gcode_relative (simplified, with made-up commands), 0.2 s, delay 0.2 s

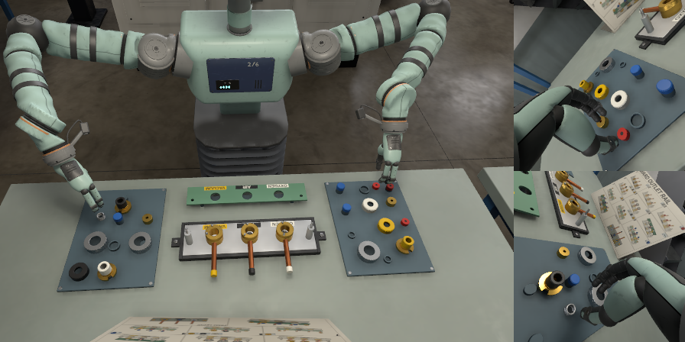R 462 -369 86, 0 0 -100, 82 58 0, 32, tips 12 17 105, 20 62 105, 5 61 105. L 405 358 72, 0 0 -100, -100 1 0, 32, tips 13 -17 104, 20 -62 105, 5 -62 105. Base. Camera 988 -31 771, -65 7 -75, 7 100 2

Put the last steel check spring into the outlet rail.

T1 G91 G1 X0.3 Y-0.3 Z-1.0
T2 G91 G1 X0.4 Y-0.1 Z-0.1 A0.0 B0.0 C0.0 S32.8
